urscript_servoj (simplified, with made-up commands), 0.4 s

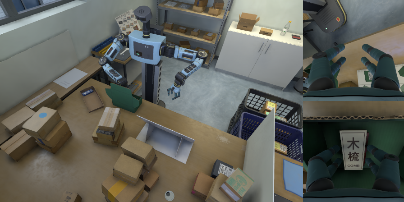R joints 56 22 -78 90 58 -88 -22, 443 -45 35, 0 0 -100, 4 100 0, 62, tips 19 -39 130, 19 39 131, -19 39 131, -19 -39 131. L joints 98 103 -107 126 93 -80 -97, 327 376 159, 0 -18 -98, 49 86 -16, 39, tips 18 27 131, 19 -28 131, -19 -28 131, -19 28 131. Torso joints 687. Base. Camera 1391 591 1186, -65 -25 -72, -39 92 3
right: servoj([0.9746, 0.3766, -1.3619, 1.5668, 1.0179, -1.5404, -0.3905])
right: rq_move(114)
right: set_thumb([0.019, -0.039, 0.130])
right: set_index([0.019, 0.039, 0.131])
right: set_middle([-0.019, 0.039, 0.131])
right: set_ring([-0.019, -0.039, 0.131])
left: servoj([1.7140, 1.7932, -1.8646, 2.1953, 1.6207, -1.3959, -1.6947])
left: rq_move(166)
left: set_thumb([0.018, 0.027, 0.131])
left: set_index([0.019, -0.028, 0.131])
left: set_middle([-0.019, -0.028, 0.131])
left: set_ring([-0.019, 0.028, 0.131])
set_torso([0.687])
set_base([0.000, 0.000, 0.0000])

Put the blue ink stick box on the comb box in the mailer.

right: servoj([1.0535, 0.4346, -1.3093, 1.6934, 1.1079, -1.6514, -0.3437])
right: rq_move(132)
right: set_thumb([0.019, -0.035, 0.131])
right: set_index([0.019, 0.034, 0.131])
right: set_middle([-0.019, 0.034, 0.131])
right: set_ring([-0.019, -0.034, 0.131])
left: servoj([1.7133, 1.7936, -1.8658, 2.1957, 1.6198, -1.3940, -1.6949])
left: rq_move(165)
left: set_ring([-0.019, 0.029, 0.131])
set_base([0.000, 0.000, 0.0003])
